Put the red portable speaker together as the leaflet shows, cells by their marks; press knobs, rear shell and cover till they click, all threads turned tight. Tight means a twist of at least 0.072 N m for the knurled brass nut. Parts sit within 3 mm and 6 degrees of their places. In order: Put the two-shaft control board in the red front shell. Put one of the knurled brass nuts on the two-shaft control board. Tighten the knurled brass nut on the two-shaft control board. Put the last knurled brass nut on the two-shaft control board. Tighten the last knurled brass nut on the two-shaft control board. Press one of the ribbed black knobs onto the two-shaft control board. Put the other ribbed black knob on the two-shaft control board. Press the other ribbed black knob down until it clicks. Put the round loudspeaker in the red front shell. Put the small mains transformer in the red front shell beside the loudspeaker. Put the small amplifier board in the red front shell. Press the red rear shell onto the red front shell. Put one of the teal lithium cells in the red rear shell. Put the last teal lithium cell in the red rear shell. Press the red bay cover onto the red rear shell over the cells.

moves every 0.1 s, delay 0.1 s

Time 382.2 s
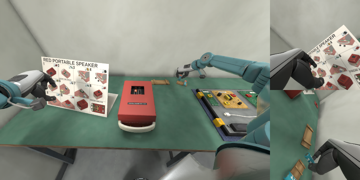C544 R583600402517593533411500545005t515533624i515561626m506544564e611541309 L419560317488591540526542413023t515480624i515427625m506457574e380555231 E471543

R462469477500495500500
R460470476500495500500m500501499
R458471476500494501500t502510498i502490497
R457473476500494501500t502511497i502488496
R457475476500494500500t501513496i502487495
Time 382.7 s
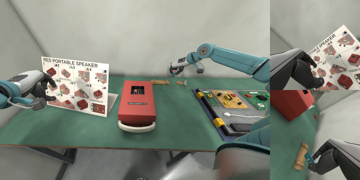C544 R562584389514592536407500536005t515533625i516561626m506545563e614539304 L419560317488591540526542413023t515480624i515427625m506457574e380555231 E471543

R455477477499494500500t501514496i502485495
R454479477499494500500t501510497i502491497
R453482477500494501500t501508498i501492498
R452484477500494501500e489492514 Le500500501
R451487477500494500500e485489517
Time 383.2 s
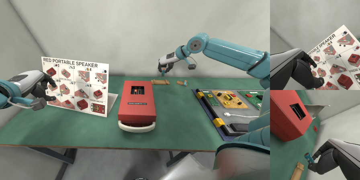C544 R540574378510593537404500527005t515533625i516561626m506545563e612538308 L419560317488591540526542413023t515480624i515427625m506457574e380555231 E471543

R450489477500494500500
R451493476499494500500
R452496474499494501500
R454499470500494501500
R458500466500494500500
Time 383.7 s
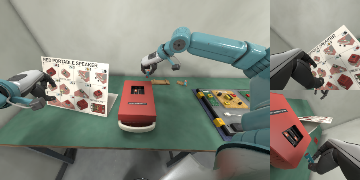C544 R514570364506593537401500516005t515533625i515561626m506545563e602533317 L419560317488591540526542413023t515480624i515427625m506457574e380555231 E471543

R467501462500494500500e483491511
R475503461500495501500
R484506468500496501500i502491497
R492511479t501510497i502489496
R497514489500499500500t501512497i502488496
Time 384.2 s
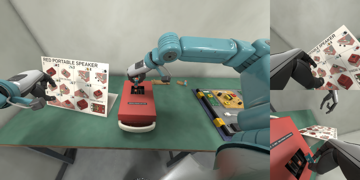C544 R500572346503592538400500508005t515533625i516560626m506545563e594530323 L419560317488591540526542413023t515480624i515427625m506457574e380555231 E471543

R499514496500499500500t501508498i501492498
R500510499
R500506500
R500503501
hold
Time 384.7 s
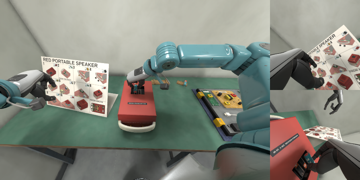C544 R499577344502592538400500507005t515533625i516561626m506545563e594532323 L419560317488591540526542413023t515480624i515427625m506457574e380555231 E471543

hold
hold
R500501500500499500500
R500502500
R500503500500499500500
R500504500500499500500
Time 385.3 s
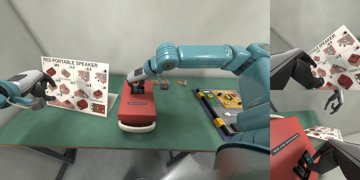C544 R499578344502592538400500506005t515533625i516561626m506545563e594532323 L419560317488591540526542413023t515480624i515427625m506457574e380555231 E471543

R500504500
R500504500
R500504499
R500503499
hold
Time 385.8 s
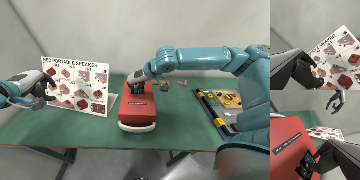C544 R499580344502593538400500505005t515533625i516561626m506545563e594533323 L419560317488591540526542413023t515480624i515427625m506457574e380555231 E471543

hold
R500498500
R500497500
R500495500
R500494500
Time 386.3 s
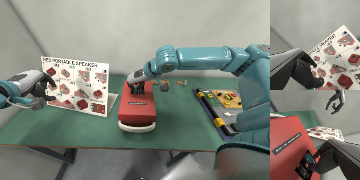C544 R499579344502593538400500505005t515533625i516561626m506545563e594533323 L419560317488591540526542413023t515480624i515427625m506457574e380555231 E471543

R500494500
R500495500
hold
R500499500
hold
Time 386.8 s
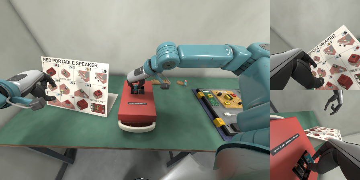C544 R499577344502593538400500505005t515533625i516561626m506545563e594532323 L419560317488591540526542413023t515480624i515427625m506457574e380555231 E471543

hold
R500501500500499499500
R499503500
R499504500
R500504499
R500504499
R500504500
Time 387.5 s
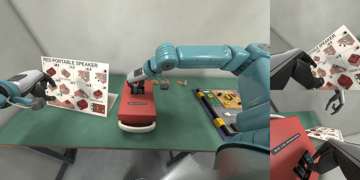C544 R499578344502592538400501504005t515533625i516561626m506545563e594533323 L419560317488591540526542413023t515480624i515427625m506457574e380555231 E471543

R500504500
R500503500
hold
hold
R500502500
R500504500
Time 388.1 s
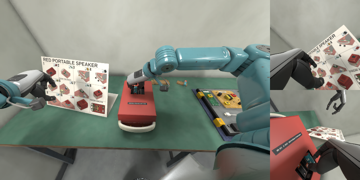C544 R499580344502592538400501504005t515533625i516561626m506545563e594533323 L419560317488591540526542413023t515480624i515427625m506457574e380555231 E471543

R500506500
R500508500t501509497i501490496
R500509500t502511497i502488496
R501510500t502513496i502487495
R501510500t503515496i502486495
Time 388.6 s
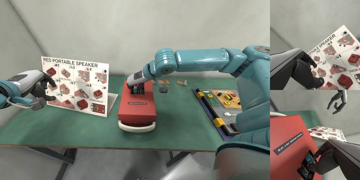C544 R499582344502592538400500504005t514533625i516560625m506545563e594535323 L419560317488591540526542413023t515480624i515427625m506457574e380555232 E471543

R501509501t503516495i502484494
R501507501i503484494
hold
hold
R501504500t502508498i501492498
R501500500t499500500i499500500
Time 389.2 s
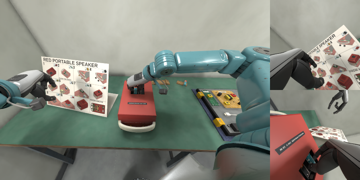C544 R499583344501592539400500504005t514533624i516560625m506545563e594535323 L419560317488591540526542413023t515480624i515427625m506457574e380555232 E471543

R501496500t500499500i500501500
R501492500t500498500i500501500
R500490500t500498500i500501500
R500492500t500498500
Rt501498500i500502500m500498503
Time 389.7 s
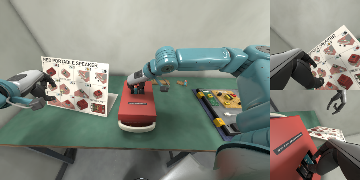C544 R499580344502592538400500504008t514531625i515562626m506545563e594534323 L419560317488591540526542413023t515480624i515427625m506457574e380555231 E471543

R500499500t501499500m500497505
Rm500499507
Rm500500504
Rt501504500i500497500m500501507
R500500500t500506500i500495500
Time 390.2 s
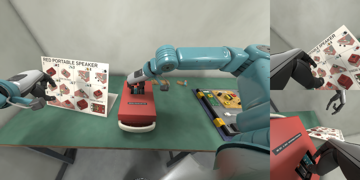C544 R499579344502592538400501504009t515530625i516564626m507543570e594534323 L419560317488591540526542413023t515480624i515427625m506457574e380555231 E471543

Ri500494500
Rt500505500i500494500
Rt501504499i501495499m500500499
Rt500502500i500498500m500501500
Rt500501500
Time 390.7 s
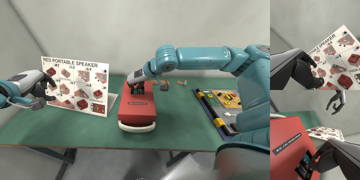C544 R499579344502592538400501504000t515537624i516556626m507544574e594534323 L419560317488591540526542413023t515480624i515427625m506457574e380555231 E471543

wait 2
R500503500
R500506500
R500508500e500499500
R500508500
R501511500
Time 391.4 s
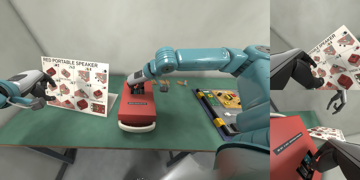C544 R499581344502592538400500504000t515538624i516556626m507544575e594534323 L419560317488591540526542413023t515480624i515427625m506457574e380555231 E471543

R501513500
R501513500
R501512501
R501511501t502501500i500499499
Rt504502500
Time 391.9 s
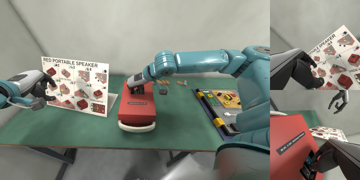C543 R499584344501592539400500504000t513536624i516558626m506544575e594535324 L419560317488591541526542413023t515480624i515427625m506457574e380555232 E471543

Ri501496499
Rt505504500i501496499
R501508501t505500499i500499498m500499500
R500504500500500500500t506498499i500502498
R500500500t507498499
R500496499t506498499i500503499
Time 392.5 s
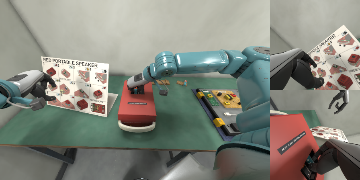C544 R499584344501592539400500504003t515533624i516558625m507543575e594535323 L419560317488591540526542413023t515480624i515427625m506457574e380555231 E471543

R499492499t503499500i500503500
R499482500t498504499i500499500m500500499
R501473501500501500500t497508498i500495499m500500497
R504470501499503500500t496499500i499503501m499500500
R507474502499507500500t498499501i499503501
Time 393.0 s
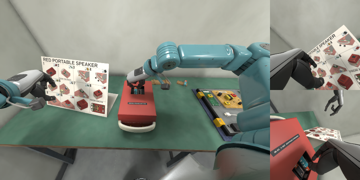C544 R499575344502592539400500505000t517537623i516558624m507543573e594532323 L419560317488591540526542413023t515480624i515427625m506457574e380555231 E471543

R512484504498512500500t499503499i500497499m500500499
R516493506497515501500t500498501i500501501m501500500
R518500506496517501500t501504499i501495499m500500499
R519502506496518501500t500495501i500503501m500500501
R519503506496519501500e509499494
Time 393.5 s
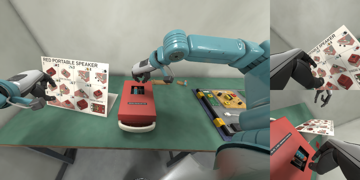C544 R508569346510594531405499533000t516536623i516558624m506543573e598531320 L419560317488591540526542413023t515480624i515427625m506457574e380555231 E471543

R519503506496519501500i499503501
R519503506496518502500
R519504507497518502500
R520504507497519502500
R520503506497519502500
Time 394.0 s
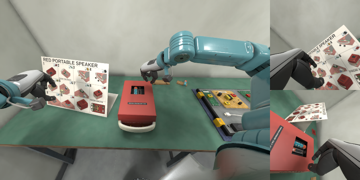C544 R519571349516597520422499563006t515532624i515561625m506543574e602532317 L419560317488591540526542413023t515480624i515427625m506457574e380555231 E471543

R520503506497518502500
R520504506497518503500
R520504506498518503500
R520503506498518503500
R520503507498519503500
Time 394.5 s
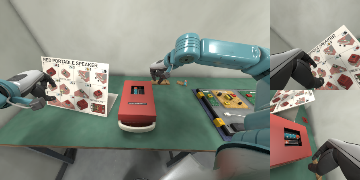C544 R528573352516598511445500583006t515532624i515561625m506543574e606534314 L419560317488591540526542413023t515480624i515427625m506457574e380555231 E471543

R520504507498519503500
R520504506499518503500
R520504506499518504500
R520504506499518504500
R520504506499519504500
